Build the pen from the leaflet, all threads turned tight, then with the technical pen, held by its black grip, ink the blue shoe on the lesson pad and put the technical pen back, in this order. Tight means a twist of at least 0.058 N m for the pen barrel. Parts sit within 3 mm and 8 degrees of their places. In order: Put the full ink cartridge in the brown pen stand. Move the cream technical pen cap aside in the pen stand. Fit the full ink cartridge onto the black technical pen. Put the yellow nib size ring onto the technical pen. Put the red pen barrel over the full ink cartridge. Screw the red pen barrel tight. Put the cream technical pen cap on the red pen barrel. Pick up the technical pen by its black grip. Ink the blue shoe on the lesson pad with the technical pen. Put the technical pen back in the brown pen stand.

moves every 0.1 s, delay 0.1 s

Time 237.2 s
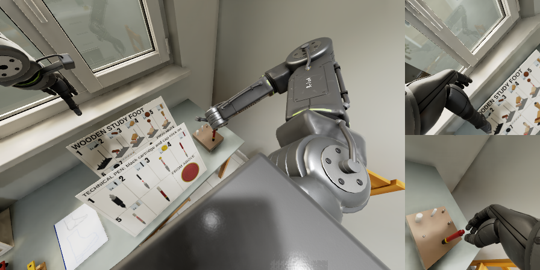C555 R519634357500600500532500595006t513530605i520548605m505549606r492534555l481534548e574547337 L409565324500600500560500420081t513510603i518411604m503410605r489410602l476412586e394513235 E464555

hold
R500498499l501500501
Rl501499501
hold
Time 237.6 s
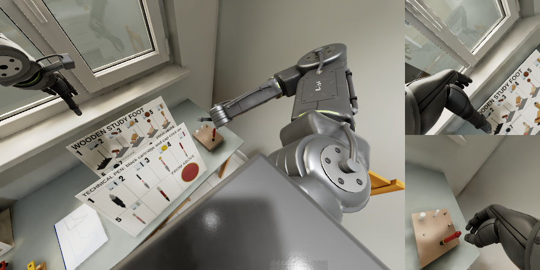C555 R519632357500600500524500597006t513530605i520548605m505549606r492534556l482534549e577547335 L409565324500600500560500420081t513510603i518411604m503410605r489410602l476412586e394513235 E464555

hold
hold
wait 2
R499500499500490500500t500495500i500505500m500505500e510506495
R498500499500479500500t500492500i500508500m500508500e521511487 Le500501502
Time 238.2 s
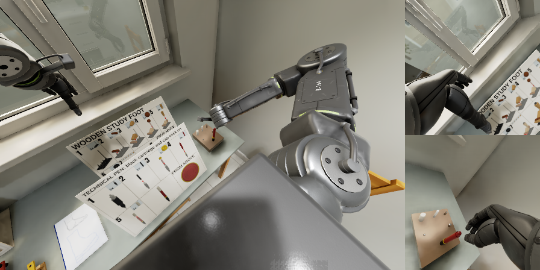C555 R519632357500600500524500597006t513530605i520549605m505549606r492534556l482533550e578548335 L409565324500600500560500420081t513510603i518411604m503410605r489410602l476412586e394513235 E464555

R497500499500467500500e533516477
R497500499500459501500e536516472
R498500500500454501500t500498500
R498500500501452501500
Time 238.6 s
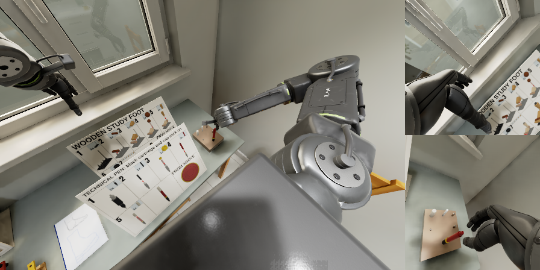C555 R517633357500600499486501599021t512523605i520556605m505556606r492534556l482533550e589553327 L409565324500600500560500420081t513510603i518411604m503410605r489410602l476412586e394513235 E464555

R497499500501452501500
R496500500501452501500
R497500500500454501500
R497501500500458501500
